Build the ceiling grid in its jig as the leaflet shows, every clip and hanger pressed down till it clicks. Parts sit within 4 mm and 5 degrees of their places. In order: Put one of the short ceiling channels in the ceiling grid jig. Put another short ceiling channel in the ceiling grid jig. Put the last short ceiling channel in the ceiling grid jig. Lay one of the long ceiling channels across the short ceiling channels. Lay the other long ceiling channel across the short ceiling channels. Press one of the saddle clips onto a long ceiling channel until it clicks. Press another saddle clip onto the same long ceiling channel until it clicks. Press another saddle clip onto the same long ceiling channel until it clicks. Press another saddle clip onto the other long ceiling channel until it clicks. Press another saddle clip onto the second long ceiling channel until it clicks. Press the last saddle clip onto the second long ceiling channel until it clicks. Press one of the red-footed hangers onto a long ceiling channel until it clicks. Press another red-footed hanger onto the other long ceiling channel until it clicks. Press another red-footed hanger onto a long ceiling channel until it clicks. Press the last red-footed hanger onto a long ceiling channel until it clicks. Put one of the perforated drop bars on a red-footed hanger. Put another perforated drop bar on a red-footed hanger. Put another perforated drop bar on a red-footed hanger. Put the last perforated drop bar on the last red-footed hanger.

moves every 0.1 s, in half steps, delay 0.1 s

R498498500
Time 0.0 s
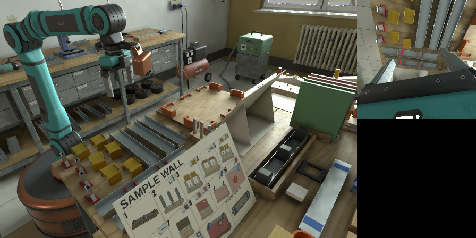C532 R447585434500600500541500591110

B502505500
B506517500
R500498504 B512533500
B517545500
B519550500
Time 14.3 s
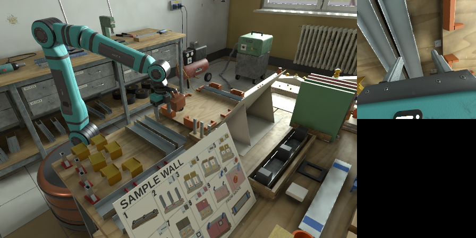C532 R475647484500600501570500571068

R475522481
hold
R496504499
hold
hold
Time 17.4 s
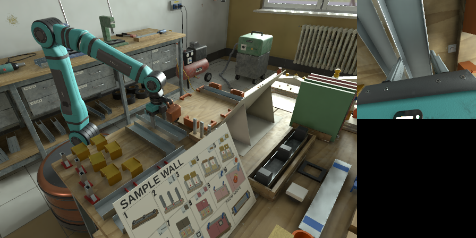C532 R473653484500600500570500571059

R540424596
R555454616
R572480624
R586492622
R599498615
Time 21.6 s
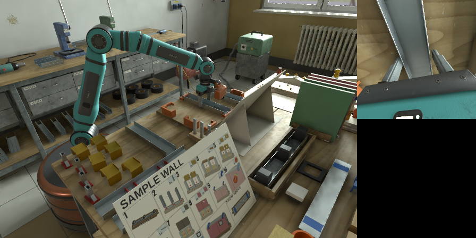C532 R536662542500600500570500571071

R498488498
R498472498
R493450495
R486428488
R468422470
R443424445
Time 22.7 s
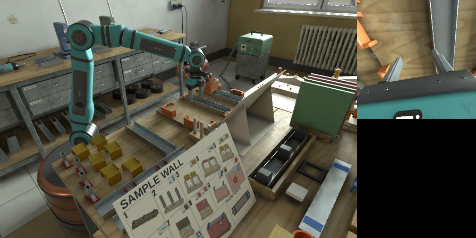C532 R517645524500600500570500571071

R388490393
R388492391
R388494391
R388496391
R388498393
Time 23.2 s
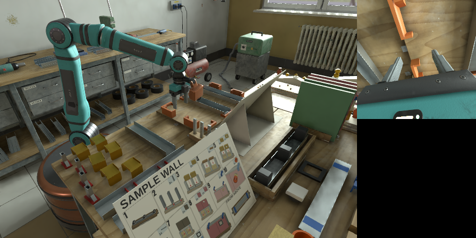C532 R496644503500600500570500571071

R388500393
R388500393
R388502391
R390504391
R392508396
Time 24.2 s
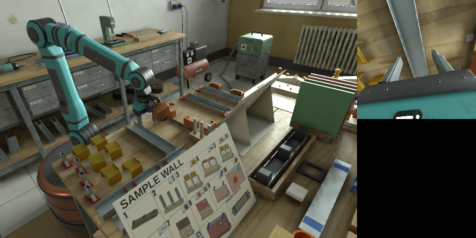C532 R459649468500600500570500571071

hold
hold
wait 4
R500500502
hold
hold
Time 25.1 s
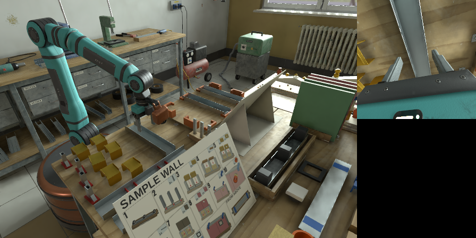C532 R459650468500600500570500571071

R500514502
R500530502
R500558502
R498576500
R498578500
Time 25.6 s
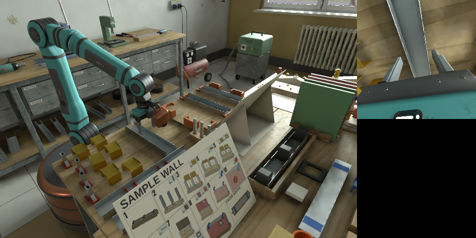C532 R459657468500600500570500571071

R498566500
R498540502
R498520502
hold
R498500500500500498460
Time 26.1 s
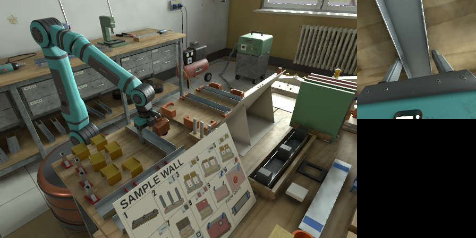C532 R459666468500600500570500571071

R498498500500500498460
R498498500500500498460
R498498500500500500490
R500496500500500500490
R500482500500500500490
R500462502
R501430506
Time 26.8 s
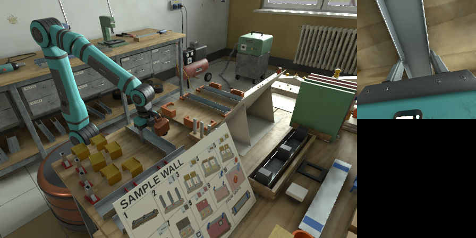C532 R459666468500600500570500571059

R504404514
R514384531
R524382551
R538402582
R551430605
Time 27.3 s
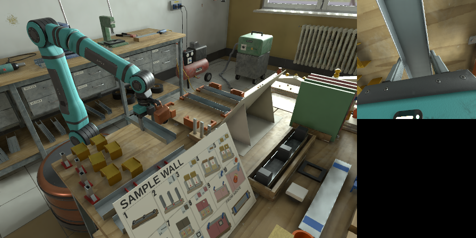C532 R462647473500600500570500571059

R563460619
R574480624
R587492620
R599498613
R613500599
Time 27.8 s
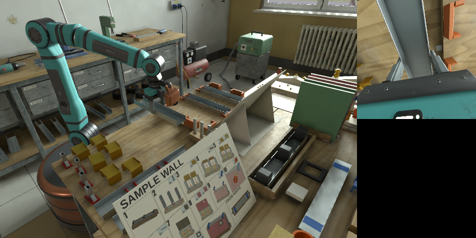C532 R475640494500600499570501571059

R621502586
R628510573
R629522563
R609544551
R585564538
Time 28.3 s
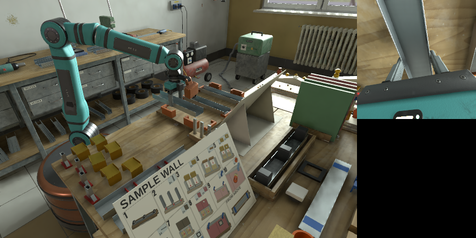C532 R499642510499600500570501571059

R551570522
R526564511
R508542503
hold
hold
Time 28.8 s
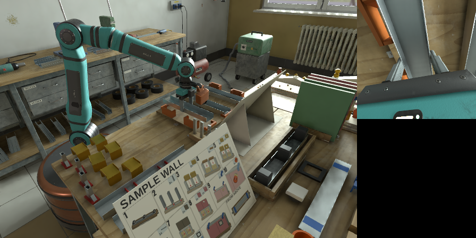C532 R508654514500600500570500571059

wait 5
R498496498
hold
hold
R496506499
R496516499498500500500
R496528499
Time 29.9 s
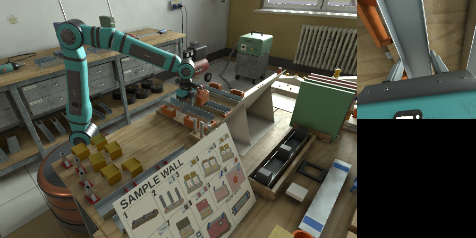C532 R508655514500600500570500571059

R498534498
R498534498
R498528498
R498518498
hold
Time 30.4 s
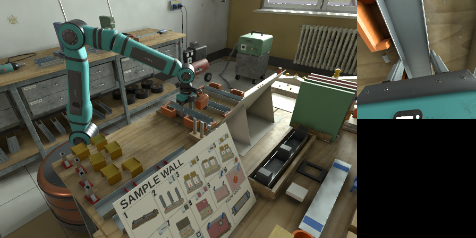C532 R508662513499600499570501571059

hold
R498498500500500500500
hold
hold
R498500500500500500512
hold
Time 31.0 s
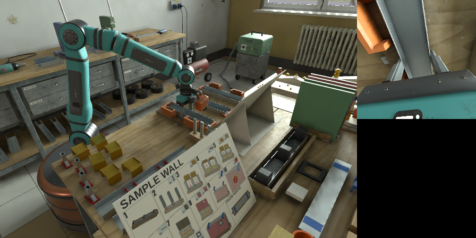C532 R508663514499600499570501571072

hold
hold
R498494498
R498480498
R498462496
R497440490
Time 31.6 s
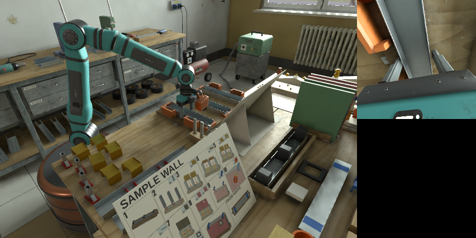C532 R508661513499600499570501571071

R493428479500498500500
R489430445500490500500
R483442411500480500500
R480458384500468500500
R478472372500458500500
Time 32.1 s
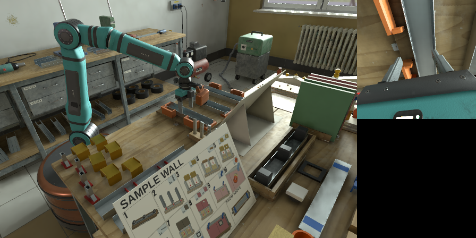C532 R506649503500600500564501577071

R478482370500452500500
R478490370500448500500
R478494370500448500500
R478496372500448500500
R478496372500448500500
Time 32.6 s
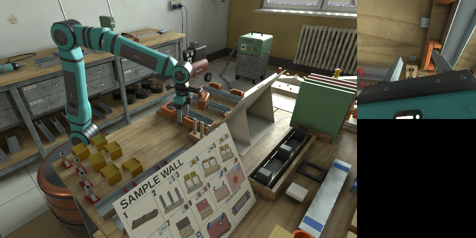C532 R502647477500600500535500594071

R478496372498448500500
R478496372498446500500
R476498372498446500500
R476498372500446500500
R478498372500448500500
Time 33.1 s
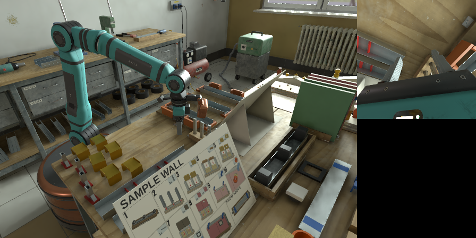C532 R498647453500600500500500600071

R478496372500448500500
R478496374500448500500
R478496374498446500500
R478498374498446500500
R478498372498446500500
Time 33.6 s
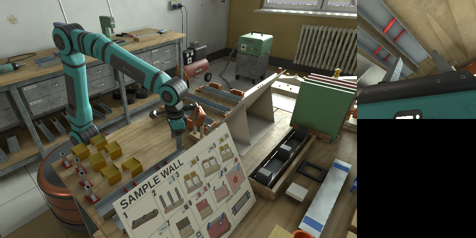C532 R494647428500600500465500594071

R478498372500448500500
R478500368500448500500
R478502368500452500500
R478508370500460500500
R479512382498470500500
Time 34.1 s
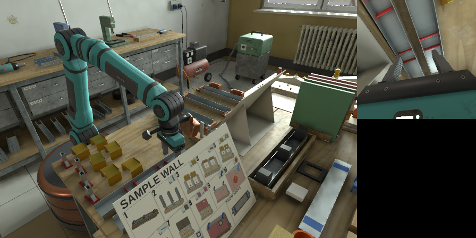C532 R489648402500600501436499577071

R485522411
R489528443498492500500
R495524472
hold
hold
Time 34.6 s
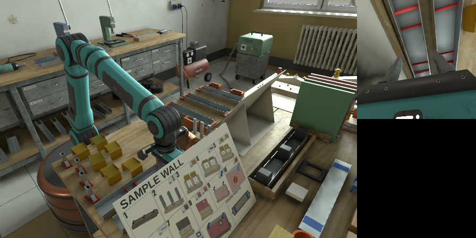C532 R487652390500600500430499572071

hold
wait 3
R501496506
hold
R501496506
hold
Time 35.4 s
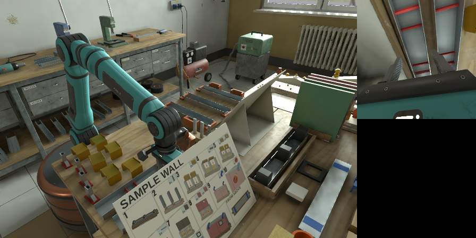C532 R487652390500600500430500572071

hold
R498512502
R498526502
R498550502500500498500
R498564502
R498566502
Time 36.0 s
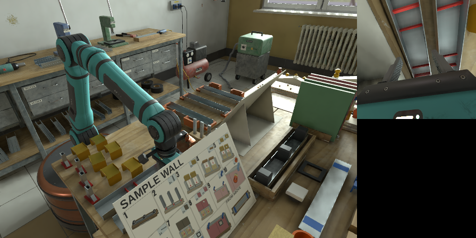C532 R487659390500600500430500572071

R498554502
R498534502
R498516502
hold
R500500502500500500460
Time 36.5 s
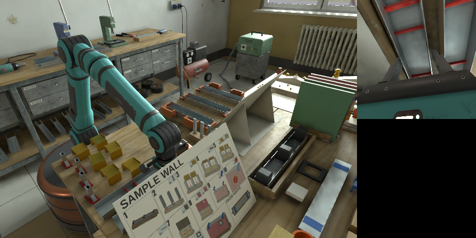C532 R487666390501600500430500572071

R500498502500500500460
R500498502500500500460
R500498502500500500490
R500494502500500500490
R500482502500500500490
R499462504
R499428508
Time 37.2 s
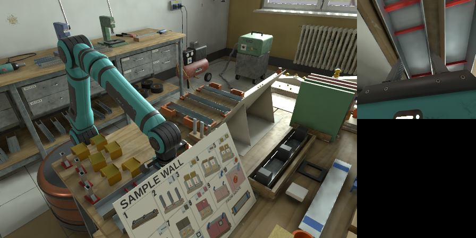C532 R488666390500600500430500572059

R498400514
R500376530
R500368548
R503372574
R504386596
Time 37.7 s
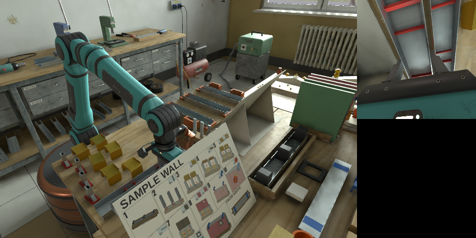C532 R488647395500600500430500572059

R505408618
R506428632500498500500
R506450642
R506466648
R505478651
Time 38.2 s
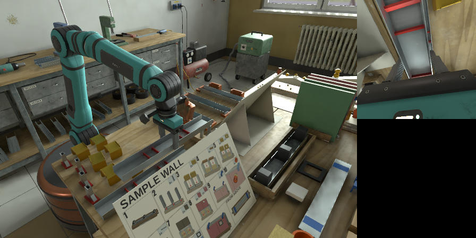C532 R489631418500600500430500571059

R505486653
R507492652
R511496654
R513498654
R517498651
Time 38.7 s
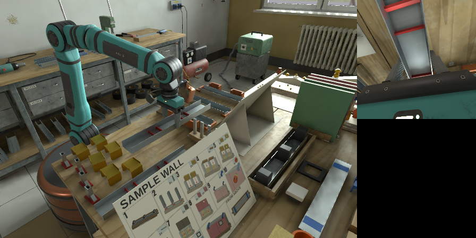C532 R491629447500600500430500571059

R519498651500498500500
R523496650
R525498650
R527496650
R531498649
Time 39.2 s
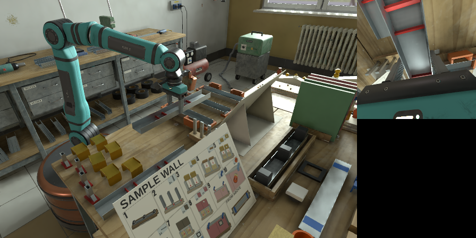C532 R495629476500600499429501571059

R535498649
R537498649
R540498646502498500500
R542498646
R546498645
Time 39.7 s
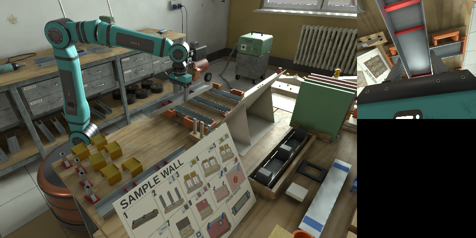C532 R502629504500600499429501571059

R546500645
R548502643
R548508643
R550514641
R547528639
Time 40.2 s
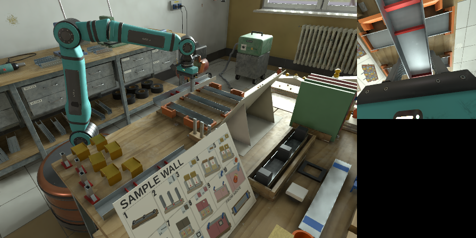C532 R512630532500600499429500570059

R547542633
R538562614
R531576591
R519576556
R510564529
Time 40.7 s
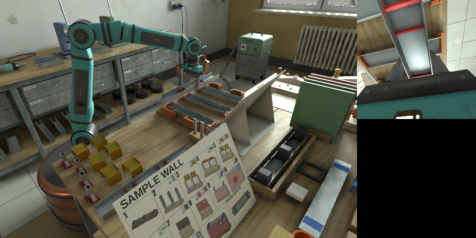C532 R520641555500600499429500570059

R503542512
hold
hold
hold
hold
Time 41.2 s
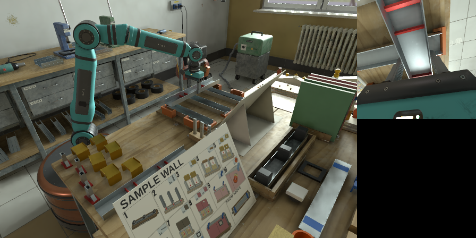C532 R521648557500600500429500570059

hold
hold
R496494497
R495494495
hold
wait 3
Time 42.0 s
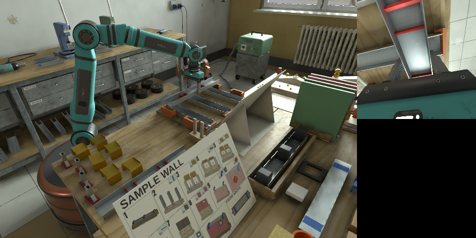C532 R521648557500600500429500570059

R498506498
R498516498
R498528498502500498500
R498534498
R498532498
R498528500
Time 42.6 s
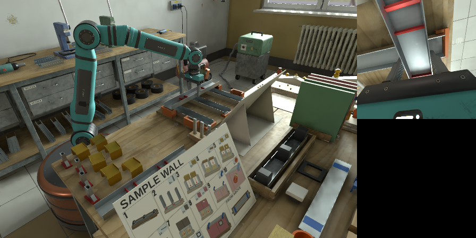C532 R521653557501600500429500570059

R498518500
hold
hold
hold
R498498498500500500512
hold
